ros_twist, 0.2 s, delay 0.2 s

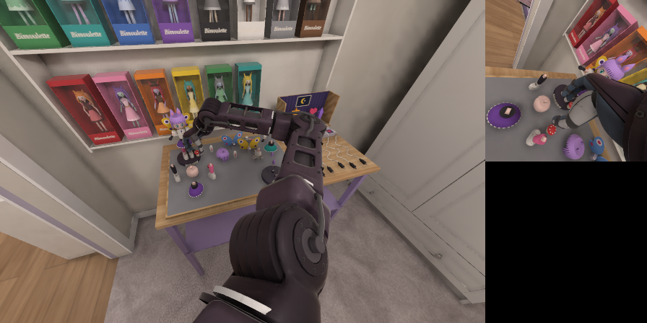R 426 -450 956, 0 0 -100, 99 -15 0, 40, tips 13 13 105, 20 66 105, 5 66 105, -8 34 56, -18 33 50. Base. Head -68 43. Camera 82 -79 1348, 27 -67 -69, -93 -38 0

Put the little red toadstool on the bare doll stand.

twist: {linear: {x: -0.032, y: -0.124, z: -0.152}, angular: {x: -0.01, y: 0.00, z: -0.17}}
gripper: {position: 0.040}
thumb: {thumb_x: 0.000, thumb_y: 0.000, thumb_z: 0.000}
index: {index_x: 0.000, index_y: 0.000, index_z: 0.000}
middle: {middle_x: 0.000, middle_y: 0.000, middle_z: 0.000}
ring: {ring_x: 0.000, ring_y: 0.000, ring_z: 0.000}
little: {little_x: 0.000, little_y: 0.000, little_z: 0.000}
cmd_vel: {linear: {x: 0.000, y: 0.000}, angular: {z: 0.00}}
head: {pan: 0.00, tilt: 0.00}
